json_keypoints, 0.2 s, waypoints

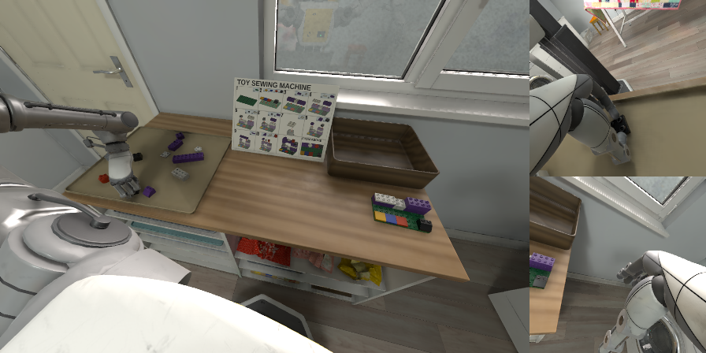R 463 -469 248, 0 0 -100, 97 -26 0, 104, tips 9 -10 133, 25 112 135, 7 113 135, -11 113 131. L 291 642 10, 0 0 -100, 74 67 0, 14, tips 16 -29 122, 18 -71 124, 7 -47 80, -11 -43 71. Base. Head 24 48. Camera 125 32 535, 61 27 -74, 41 -91 0
{"right": {"points": [463.1, -468.7, 368.4, 403.4, -453.2, 248.3, 522.9, -485.0, 248.5], "thumb": [8.8, -10.0, 133.1], "index": [24.9, 112.3, 134.9], "middle": [6.5, 112.7, 135.3], "ring": [-11.4, 113.1, 131.3]}, "left": {"points": [291.6, 642.4, 129.9, 303.7, 653.4, 9.8, 279.0, 630.8, 9.9], "thumb": [16.2, -29.4, 122.5], "index": [18.1, -71.2, 124.1], "middle": [6.5, -47.0, 79.9], "ring": [-10.6, -43.1, 71.2]}, "base": [0.0, 0.0, 0.000], "head": [0.418, 0.837]}

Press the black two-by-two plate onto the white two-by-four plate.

{"right": {"points": [463.2, -468.8, 368.4, 403.5, -453.1, 248.3, 523.0, -484.9, 248.5]}, "left": {"points": [291.5, 642.5, 129.2, 298.6, 649.0, 9.1, 283.8, 635.5, 9.2], "thumb": [16.2, -33.4, 121.5], "index": [18.1, -67.3, 122.2], "middle": [6.6, -47.0, 76.9], "ring": [-10.6, -43.1, 68.2]}, "base": [0.0, -0.1, 0.000]}
